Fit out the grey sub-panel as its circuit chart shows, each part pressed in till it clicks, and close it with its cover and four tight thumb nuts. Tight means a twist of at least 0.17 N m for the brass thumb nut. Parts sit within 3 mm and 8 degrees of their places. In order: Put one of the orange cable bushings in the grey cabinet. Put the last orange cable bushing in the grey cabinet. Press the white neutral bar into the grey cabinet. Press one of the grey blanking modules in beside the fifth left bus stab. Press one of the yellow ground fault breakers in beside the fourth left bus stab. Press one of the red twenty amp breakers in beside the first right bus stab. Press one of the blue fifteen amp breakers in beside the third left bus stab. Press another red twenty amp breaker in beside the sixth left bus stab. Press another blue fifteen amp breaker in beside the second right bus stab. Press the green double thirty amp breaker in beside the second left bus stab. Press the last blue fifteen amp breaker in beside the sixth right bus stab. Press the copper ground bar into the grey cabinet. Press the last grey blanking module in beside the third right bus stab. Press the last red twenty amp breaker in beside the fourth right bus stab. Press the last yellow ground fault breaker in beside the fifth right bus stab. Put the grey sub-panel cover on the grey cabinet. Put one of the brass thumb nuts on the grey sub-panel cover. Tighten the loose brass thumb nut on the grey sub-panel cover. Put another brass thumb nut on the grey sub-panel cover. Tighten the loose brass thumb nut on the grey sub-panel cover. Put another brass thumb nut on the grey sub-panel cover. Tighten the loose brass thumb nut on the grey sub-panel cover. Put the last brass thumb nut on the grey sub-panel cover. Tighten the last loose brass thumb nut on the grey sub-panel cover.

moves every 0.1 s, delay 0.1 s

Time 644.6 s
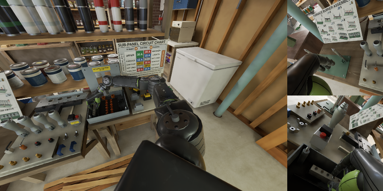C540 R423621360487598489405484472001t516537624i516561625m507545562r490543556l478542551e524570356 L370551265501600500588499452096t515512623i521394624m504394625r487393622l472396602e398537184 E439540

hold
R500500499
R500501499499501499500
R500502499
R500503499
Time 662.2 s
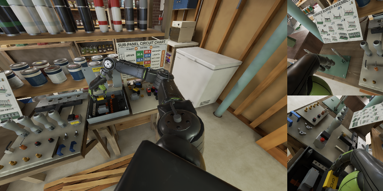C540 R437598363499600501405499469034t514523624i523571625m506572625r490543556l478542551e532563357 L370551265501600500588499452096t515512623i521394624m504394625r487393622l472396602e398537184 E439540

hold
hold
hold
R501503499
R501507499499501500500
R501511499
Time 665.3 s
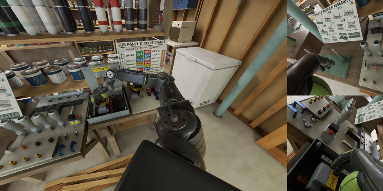C540 R438611362499600500405499470046t514516624i524577625m506577625r490541559l478541553e534567356 L370551265501600500588499452096t515512623i521394624m504394625r487393622l472396602e398537184 E439540

R521469510500515500500l500500502
R540474521500527500500r500500504l500500502
R553486528500533500500r500500502
R557496530500534499500r500500502
R558501532500535499500l501500501
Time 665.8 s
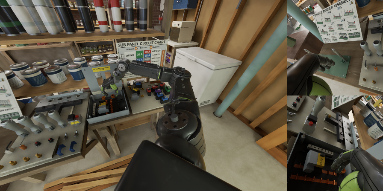C540 R456600372499600501401499511046t515516624i524577625m506577625r490540565l478540557e551558354 L370550265501600500588499452096t515512623i521394624m504394625r487393622l472396602e398537184 E439540

R558502532500535499500
R559502532499535499500l500500501
R558502532499534500500e531482479
R559502533500535500500l500499501e526486480
R559501533500535500500
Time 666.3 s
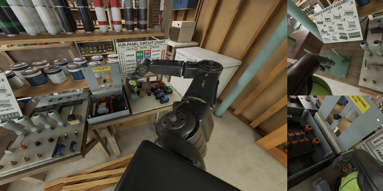C540 R492601393499600500433500574046t515516624i524577625m506577625r490541566l478540559e577544341 L369550265501600500588499452096t515512623i521394624m504394625r487393622l472396602e398537184 E439540

R558502532500534499500
R552502529500531499500
R539501521500523499500
R526499514500516500500
R513499506500508500500
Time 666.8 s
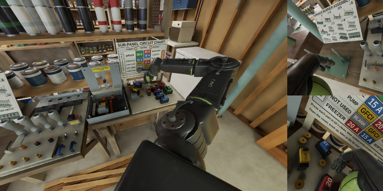C540 R515603406500600500474500597046t515516624i524577625m506577625r490541566l478539559e581540336 L369550265501600500588499452096t515512623i521394624m504394625r487393622l472396602e398537184 E439540

hold
hold
hold
R499510497
R498522496500499500500
R498525497
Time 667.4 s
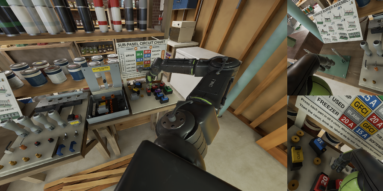C540 R517604407500600500479500598046t515516624i524577625m506577625r490541566l478539559e582539336 L369550265501600500588499452096t515512623i521394624m504394625r487393622l472396602e398537184 E439540

R499521498t500506500i500494500m500494500
R500511498t500512500i500488500m500488500
R500502499t500505500i500495500m500495500
Rt501508499i499498499m500498499r500500499
Rt502521495i499493498m499494497r500500497l501501498
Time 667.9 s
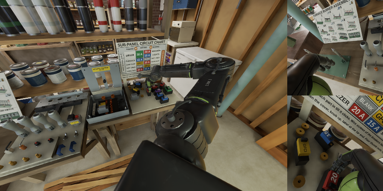C540 R516614406500600500478500597037t514520625i524571626m506571626r490541566l478539559e580540337 L369550265501600500588499452096t515512623i521394624m504394625r487393622l472396602e398537184 E439540

Rt504532489i498487496m499487494
Rt503530490i499486496r500500497l501501497
Rt503531489i498482495m500483494r500500497
Rt503530490l500500498
R501498498r500500497l500500498
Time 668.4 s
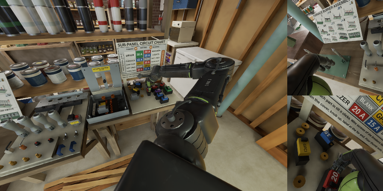C540 R516614406500600499478501597034t515523624i523572625m506572625r490541562l479540556e580540337 L369550265501600500588499452096t515512623i521394624m504394625r487393622l472396602e398537184 E439540

Rt502531490m499484495l500500498
hold
Ri499483496r500501497l500501498
R500493499
R500483499
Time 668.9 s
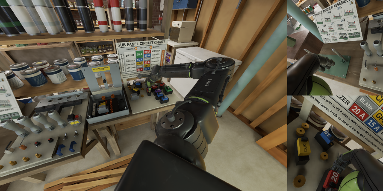C540 R517614406500600499478501597034t515523624i523572625m506572625r490541559l478540553e580540337 L369550265501600500588499452096t515512623i521394624m504394625r487393622l472396602e398537184 E439540

R501469498501499500500t503531489r500501499l500501498e506498494
R501457497501498500500e507498493
R492455495500491500500e504499496
R478461491500478500500r499501499e499504502
R463473487500469500500e492507509
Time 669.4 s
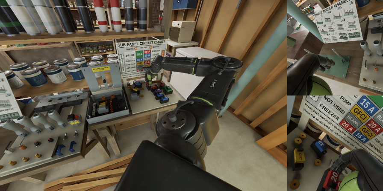C540 R515597406500600500472500596034t514523624i524572625m506572625r490542556l478542551e582539335 L369550265501600500588499452096t515512623i521394624m504394625r487393622l472396602e398537184 E439540

R452485485500466500500e486512515
R446495482500465500500
R444497481500464501500
R445498482500465500500
R446497482501465500500
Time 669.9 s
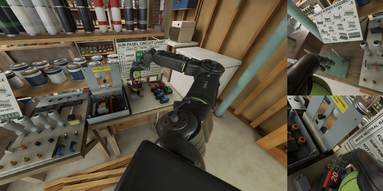C540 R489590398500600499421501561034t514523624i524572625m506572625r489543556l478542550e573546343 L369551265501600500588499452096t515512623i521394624m504394625r487393622l472396602e398537184 E439540

R445498481500464501500
R446499482500465501500
R448502482501466501500
R452507484501468501500
R464511487501474501500
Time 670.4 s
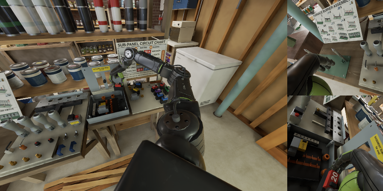C540 R459591389501600500400501499034t514523624i524572625m506572625r489543556l478542550e547558355 L369551265501600500588499452096t515512623i521394624m504394625r487393622l472396602e398537184 E439540

R482515493501482501500
R495512497500490501500
R500505498500496500500
hold
hold
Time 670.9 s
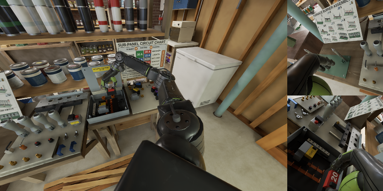C540 R449598385500600500405500469034t514523624i524572625m506572625r489543556l478542550e533563357 L370550264501600500588499452096t515512623i521394624m504394625r487393622l472396602e398537184 E439540

hold
R499503499501501499500
R499508499501502498500
R499511498501501499500
R500512498
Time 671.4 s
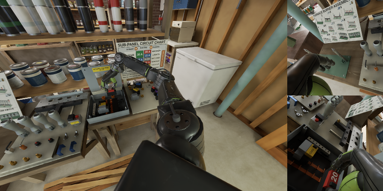C540 R449600386502600501404502471034t514523624i524572625m506572625r489543556l478542550e533564357 L370551264501600500588499452096t515512623i521394624m504394625r487393622l472396602e398537184 E439540

R500513499
R500513499e500501500
R500511498
R500507499
R500506499
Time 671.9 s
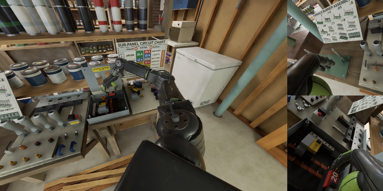C540 R449608385502600501404502471034t514523624i524572625m506572625r489543556l478542550e534565356 L370551264501600500588499452096t515512623i521394624m504394625r487393622l472396602e398537184 E439540

R500505498
R500505498
R501505499
R501504499
R500503499
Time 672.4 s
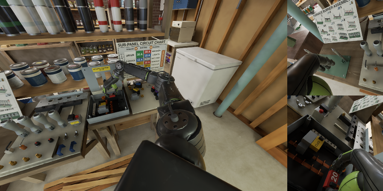C540 R448612385502600501404502471034t514523624i524572625m506572625r489543556l478542550e534566356 L370551265501600500588499452096t515512623i521394624m504394625r487393622l472396602e398537184 E439540

R500503499
R501504499
R501504499
hold
hold
R501501499t502516496i499491498m500492497
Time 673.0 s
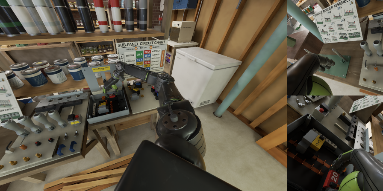C540 R448612386501600501404502471034t514523624i524571625m506572625r489543556l478542550e534567356 L369551265501600500588499452096t515512623i521394624m504394625r487393622l472396602e398537185 E439540

R501499499t500499500i500499500m500499500
Rt500498500i500502500m500502500
Rt500497500i500504500m500504500
Rt500497500i500504500m500504500
hold
Ri500501500m499500500r500499502l500499501
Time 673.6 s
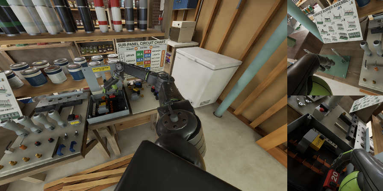C540 R448612386502600501404502471042t514519624i524575625m506576625r489543556l478542550e534567356 L370551265501600500588499452096t515512623i521394624m504394625r487393622l472396602e398537184 E439540

R500495498t500498500i500501500m500501500r500498506l501498505
R500482498r500500505l501498504
R505469499r500499503l501499506
R525468500r500500502
R546476501t501500500r500500502l500499504
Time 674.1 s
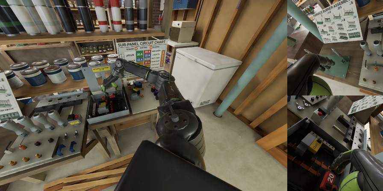C540 R449606385502600501404502471046t514516624i524577625m506577625r490541561l478540555e534565356 L370551265501600500588499452096t515512623i521394624m504394625r487393622l472396602e398537184 E439540

R560487503i499500500r500500502l500500502
R566496503r500500502
R567500503499499501500r500500502l501500501
R566501503
R566502504r500499501
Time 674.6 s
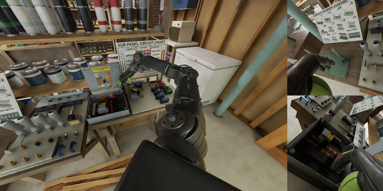C540 R484600388501600501405501470046t515516624i523577625m506577625r490541565l479539560e565551348 L369550265501600500588499452096t515512623i521394624m504394625r487393622l472396602e398537184 E439540

R566502504r500499501e533476478
R566502504500500501500
R566502504
R564502504
R560501503500499500500
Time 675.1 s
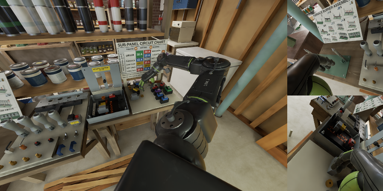C540 R521602391500600501404500470046t515516624i523577625m506577625r490540566l479539560e580539337 L369550265501600500588499452096t515512623i521394624m504394625r487393622l472396602e398537184 E439540

R545501502
R529500501
R514500500
hold
hold
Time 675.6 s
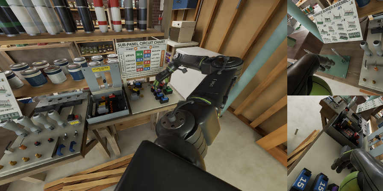C540 R539603392500600500405500470046t515516624i523577625m506577625r490540566l479539560e583538334 L369550265501600500588499452096t515512623i521394624m504394625r487393622l472396602e398537184 E439540

hold
hold
R502510498
R503522497499500500500
R502524498
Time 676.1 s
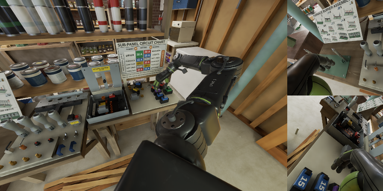C540 R539604392500600500405500469046t515516624i523577625m506577625r490540566l479539560e583539334 L369550265501600500588499452096t515512623i521394624m504394625r487393622l472396602e398537184 E439540

R501520499t500506500i500494500m500494500
R500511499t500512500i500488500m500488500
R500503498t500505500i500495500m500495500
Rt500506499i500499499m500499499r500500499l500500499
Rt502520495i499494498m500495497r500500497l500500497
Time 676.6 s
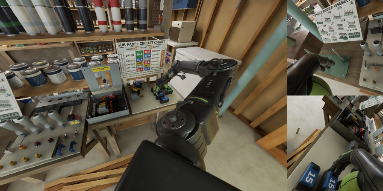C540 R539613391500600499405500469037t515520625i524571626m506571626r490540566l479539560e582541335 L369550265501600500588499452096t515512623i521394624m504394625r487393622l472396602e398537184 E439540

Rt503531490i499488496m499488495l501500497
Rt503529491i499487497r500500497
Rt503531490i498483496m499484495r500500497l501501497
Rt503530490
Rr500500497l500500498
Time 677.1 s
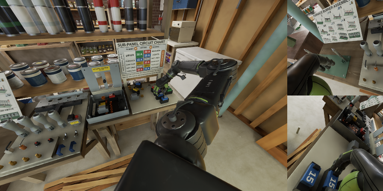C540 R539613391500600499405500469034t515523624i524572625m506572625r490540562l479539556e582541335 L369550265501600500588499452096t515512623i521394624m504394625r487393622l472396602e398537184 E439540

Rt503531490r500501497l500500498
R500497499
R500488499r500501498l500501498
R501476499
R501462498
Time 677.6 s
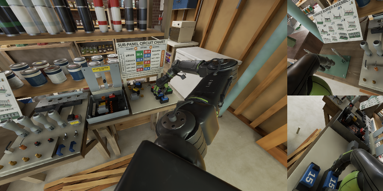C540 R539612391500600499405500469034t515522624i523571625m506572625r490541558l479540553e582541335 L369550265501600500588499452096t515512623i521394624m504394625r487393622l472396602e398537184 E439540

R498454497500499500500r500501499l500501499
R482457494
R465467490
R450481487500500499500r500501499
R442492486
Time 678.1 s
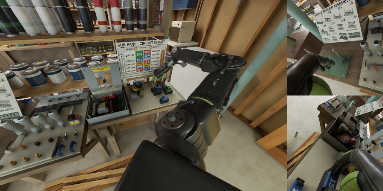C540 R531592390500600499405500469034t515522624i523571625m506572625r490542556l478541551e583537333 L369550265501600500588499452096t515512623i521394624m504394625r487393622l472396602e397537184 E439540

R439497485
R439498485
R439498485
R440498485
R439498485
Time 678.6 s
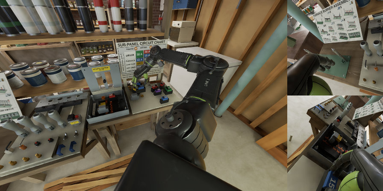C540 R498590383501600499405501469034t515522624i523571625m506572625r490543556l478542551e574542342 L369550265501600500588499452096t515512623i521394624m504394625r487393622l472396602e398537184 E439540

R440498485
R440498485
R441498486500501500500
R440499486
R440500486
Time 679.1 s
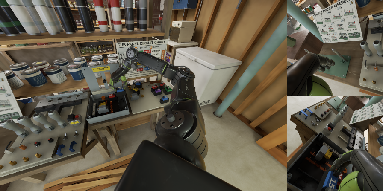C540 R464590375501600499405500469034t515522624i523571625m506572625r490543556l478542551e551559354 L369550265501600500588499452096t515512623i521394624m504394625r487393622l472396602e398537184 E439540

R444504486
R450509487500500501500
R468514492
R487515496
R498510499
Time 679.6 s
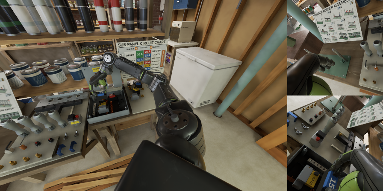C540 R437594369500600499405500469034t515522624i523571625m506572625r490543556l478542551e526568356 L370551265501600500588499452096t515512623i521394624m504394625r487393622l472396602e399537184 E439540

hold
R501499498
hold
R500499498
R499503499
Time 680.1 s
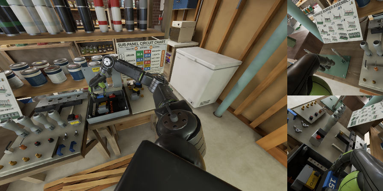C540 R436597368500600499405500469034t515522624i523571625m506572625r490543556l478542551e526569356 L370550265501600500588499452096t515512623i521394624m504394625r487393622l472396602e398537184 E439540

R498507498
R499511498
R501512498501500500500e502501500
R502513498
R502512498t502532489i499484496
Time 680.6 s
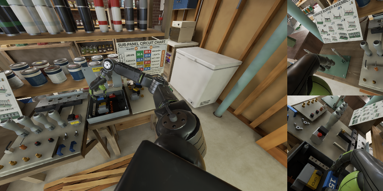C540 R435603368500600500405500469034t515522624i523571625m506572625r490543556l478542551e527571355 L370550265501600500588499452096t515512623i521394624m504394625r487393622l472396602e398537184 E439540

R502511497
R501508497
R501506498
R501505499
R501505499
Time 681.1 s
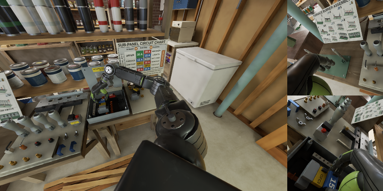C540 R436609368500600500405500469034t514523624i523571625m506572625r490543556l478542551e528573355 L370551265501600500588499452096t515512623i521394624m504394625r487393622l472396602e398537184 E439540

R500505499
R500504499
R500503499
R500505499
R500506499
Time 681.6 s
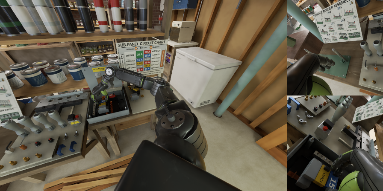C540 R436611368500600500405500469034t515523624i524571625m506572625r490543556l478542551e528574355 L370550265501600500588499452096t515512623i521394624m504394625r487393622l472396602e398537184 E439540

hold
hold
R500503499t501517496i499492498m500493498
R500501499t500501500i500500501m500500501
Rt500498500i500502500m500502500
R501501499t500497500i500504500m500504500
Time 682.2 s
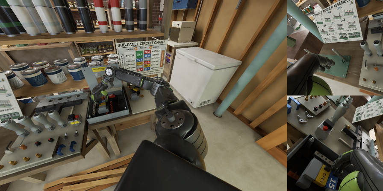C540 R435612368500600500405500469036t515521624i524571625m506572625r490543556l478542551e528574355 L369551265501600500588499452096t515512623i521394624m504394625r487393622l472396602e398537185 E439540

hold
hold
Rt500498500r500500501l500500501
R501496498t500497500i500502500m500501500r500500503
R501484499500501500500t500498500m500502500r500499504l501498505
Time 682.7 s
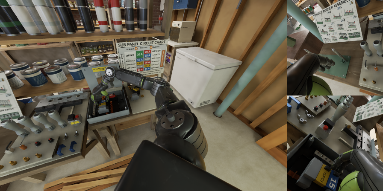C540 R436612368500600500405500469043t515518624i524575625m506576625r490543556l478542551e529574355 L370551265501600500588499452096t515512623i521394624m504394625r487393622l472396602e398537184 E439540

R503472500500505500500r500498507l500499503
R515470506500518499500r500500504
R530475514500531499500r499501503l501498503
R542484520500538500500r500500502l501499504
R547494522500539500500r500500502l501499503
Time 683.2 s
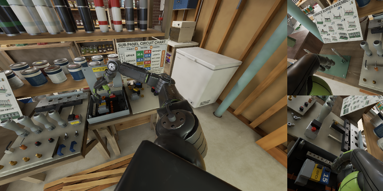C540 R443601371501600500400501495046t515516624i524577625m506578625r490542563l478540556e538568356 L370551265501600500588499452096t515512623i521394624m504394625r487393622l472396602e399537184 E439540

R548499523500540500500r500499501
R547501523499540500500r500499501l500500501
R546501523499540499500
R547501524500541499500r500499501
R548501524500540500500
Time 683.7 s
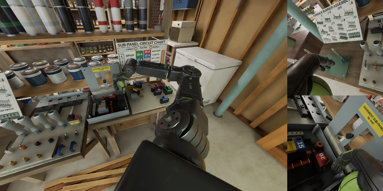C540 R468600385500600500424500564046t515516624i524577625m506578625r490541565l479539559e562554350 L369551265501600500588499452096t515512623i521394624m504394625r487393622l472396602e398537184 E439540

R549501524500540500500
R548501524500541500500
R547501523499540500500e507497496
R548501523499540500500
R547500523500540499500
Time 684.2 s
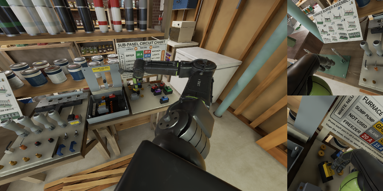C540 R495601399499600500489500599046t515516624i524577625m506578625r490540566l479539560e570545346 L369551265501600500588499452096t515512623i521394624m504394625r487393622l472396602e398537184 E439540

R548501523499540499500
R547502523499540500500
R546502523499539500500
R542501521499536499500
R532501515500527499500
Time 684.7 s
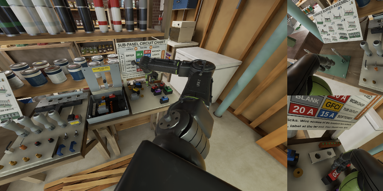C540 R521602412499600500560501580046t515516624i524577625m506578625r490540566l479539560e569547346 L369551265501600500588499452096t515512623i521394624m504394625r487393622l472396602e398537184 E439540

R521501509500518500500
R510499503500509500500
hold
hold
R500499499500500500500
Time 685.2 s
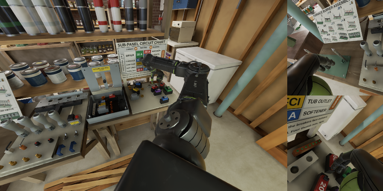C540 R531603417500600500581500558046t515516624i524577625m506578625r490540566l479539560e566549348 L369551264501600500588499452096t515512623i521394624m504394625r487393622l472396602e398537184 E439540

R500499499
R499501499
R498510498500499500500
R497520498
R497523498500499499500
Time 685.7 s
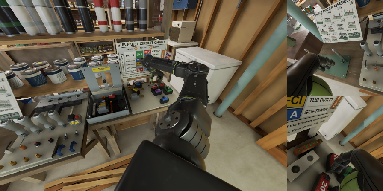C540 R531605418500600500581500558046t515516624i524577625m506578625r490540566l479539560e566550348 L369551265501600500588499452096t515512623i521394624m504394625r487393622l472396602e398537184 E439540

R499521499t500506500i500494500m500494500
R500512499t500512500i500488500m500488500
Rt500502500i500498500m500498500
Rt501509498i499498499m500498499r500500499l500500499
Rt502522494i499492497m500493496r500500497l501500497
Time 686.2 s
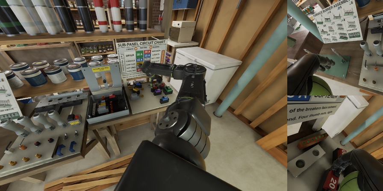C540 R530614417501600500581499559037t515520625i524572626m506572626r490540566l479539560e564552349 L369551265501600500588499452096t515512623i521394624m504394625r487393622l472396602e398537184 E439540

Rt503532490i498485496m499486495
Rt503529490r500500497l501501497
Rt503530490i498483496m499484495r500500497l501500497
Ri499483496r500500497l500500498
Rr500500497l500500498
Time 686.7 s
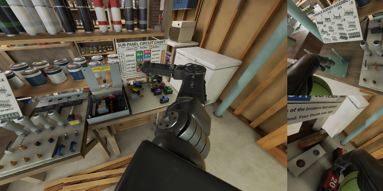C540 R530614417501600500581500559034t515523624i523572625m506572625r490540562l479539555e564552349 L369551265501600500588499452096t515512623i521394624m504394625r487393622l472396602e398537184 E439540

hold
R501496499r500501497l500501498
R501487498
R501476498
R500464498500499500500t502531490r500501499l500501499
